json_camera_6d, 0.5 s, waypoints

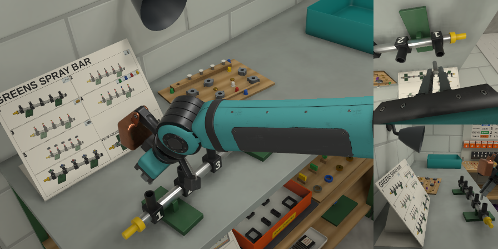R -81 106 896, -36 47 81, -61 54 -58, 15. Base. Camera 782, -10 -79 -61
{"arm": {"position": [-0.081, 0.106, 0.896], "rotation": [0.709, 0.699, -0.093, -0.609, 0.541, -0.580], "gripper": 0.015}, "base": [0.000, 0.000, 0.000]}

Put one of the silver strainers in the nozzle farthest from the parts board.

{"arm": {"position": [-0.087, 0.122, 0.883], "rotation": [0.704, 0.704, -0.096, -0.614, 0.534, -0.581], "gripper": 0.012}, "base": [0.000, 0.000, 0.000]}
